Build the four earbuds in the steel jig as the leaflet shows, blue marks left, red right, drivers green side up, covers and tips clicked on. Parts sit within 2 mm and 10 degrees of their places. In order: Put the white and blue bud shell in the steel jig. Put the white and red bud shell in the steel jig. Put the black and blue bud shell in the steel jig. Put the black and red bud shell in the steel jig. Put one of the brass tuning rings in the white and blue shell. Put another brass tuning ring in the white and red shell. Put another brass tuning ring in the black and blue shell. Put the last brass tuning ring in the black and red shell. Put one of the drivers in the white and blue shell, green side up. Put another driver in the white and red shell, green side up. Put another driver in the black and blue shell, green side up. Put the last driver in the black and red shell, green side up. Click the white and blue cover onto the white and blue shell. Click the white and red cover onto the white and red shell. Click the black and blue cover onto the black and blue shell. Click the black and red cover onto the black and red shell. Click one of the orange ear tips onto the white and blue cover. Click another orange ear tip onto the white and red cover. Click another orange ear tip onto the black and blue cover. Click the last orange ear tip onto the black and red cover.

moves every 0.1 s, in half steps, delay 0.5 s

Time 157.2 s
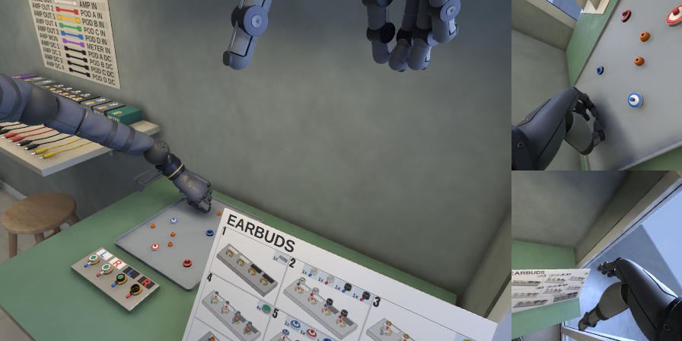C529 R512507306500600500593500537096t515488623i521606624m504606625r487607622l472604602e501490223 L465650451520593532416500554001t518466606i518443608m506457568r490459561l478460555e381560418

L503500503471500519500
L502500504472500517500
L501500502483500512500
hold
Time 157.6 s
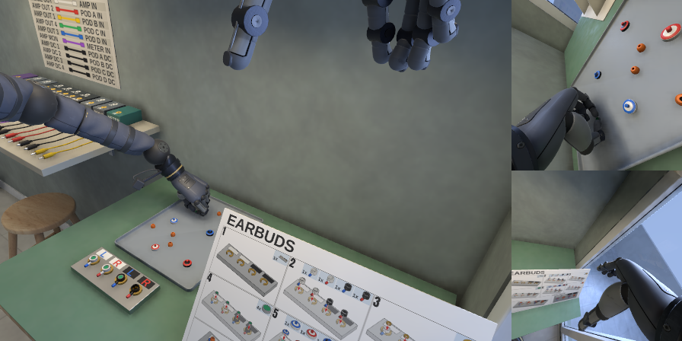C529 R512507306500600500593500537096t515488623i521606624m504606625r487607622l472604602e501490223 L464651449513597521416500554001t517466606i519444608m506457568r490459561l478460555e387561418

hold
hold
L500484500e487482510
L501468497500498500500
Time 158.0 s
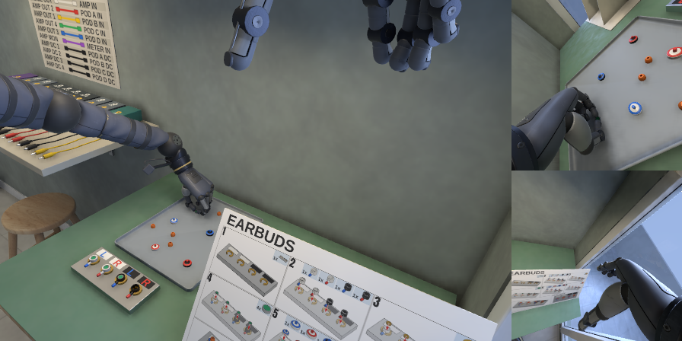C529 R512507306500600500593500537096t515488623i521606624m504606625r487607622l472604602e501490223 L464651449502600502416501554001t517466606i519444608m506457568r490459561l478460555e398564416

L504456480500490500500
L508454459500480500500
L513464431500470500500
L516480409500462500500
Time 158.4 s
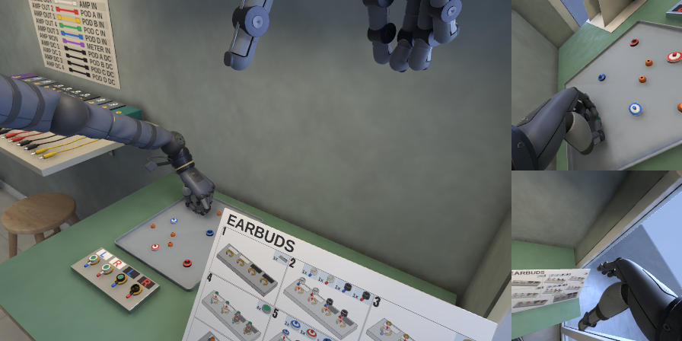C529 R512507306500600500593500537096t515488623i521606624m504606625r487607622l472604602e501490223 L464651449500600500416500554001t517466606i519444608m506457568r490459561l478460555e399563416

L516490414499464498500e466458511
L514494434499472498500e486466508
L512498449499474498500e499474507
L510500449500474500500e502480505
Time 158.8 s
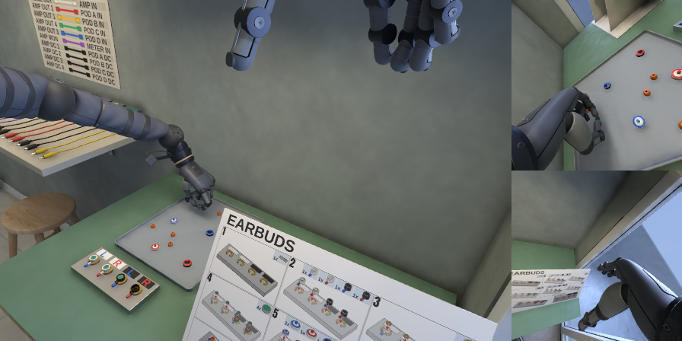C529 R512507306500600500593500537096t515488623i521606624m504606625r487607622l472604602e501490223 L465642443499600500411499545001t517466606i519444608m506457568r490459561l478460555e386554421

L507498451498476501500
L504498455497478499500
L501498458499478498500
L502500460500480500500
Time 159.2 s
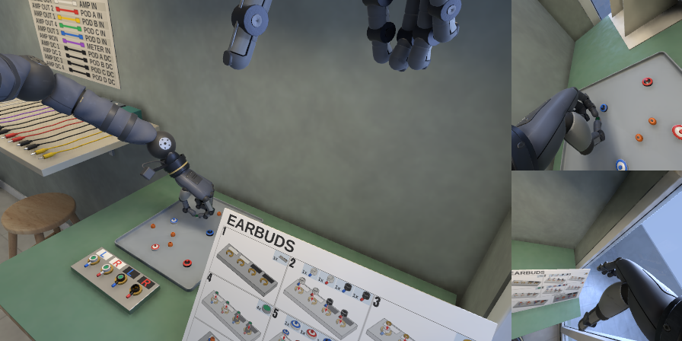C529 R512507306500600500593500537096t515488623i521606624m504606625r487607622l472604602e501490223 L468641427499600501403499523001t517466606i519444608m506457568r490459561l478460555e382546423

L503500462500478500500
L501498458500476500500e483532490
L485498443501466502500e475536487
L471500425501456502500e476540485
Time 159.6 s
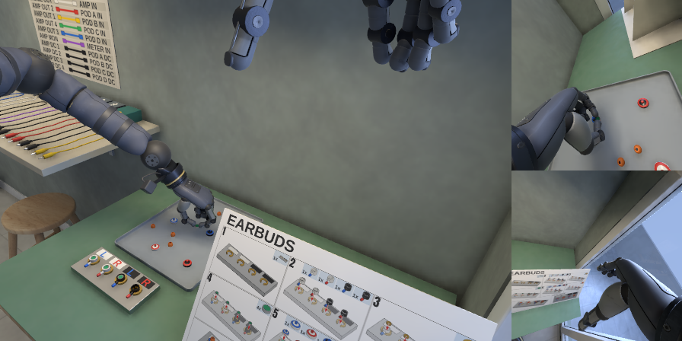C529 R512507306500600500593500537096t515488623i521606624m504606625r487607622l472604602e501490223 L469640417500600500400500506001t517466606i519444608m506457568r490459561l478460555e381545423

L456498417502448499500e479540483
L442496414501444497500e482538484
L432496417499446498500
L426498417500450500500
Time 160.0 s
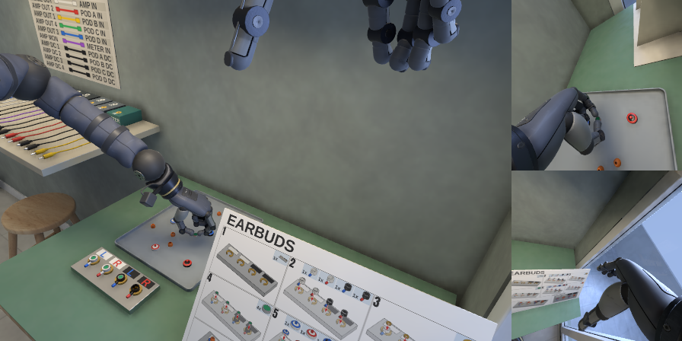C529 R512507306500600500593500537096t515488623i521606624m504606625r487607622l472604602e501490223 L470640409500600500400500492001t517466606i519444608m506457568r490459561l478460555e379549422

L432500425501458502500
L443504436501470502500
L457510453501480502500
L474516470499488503500
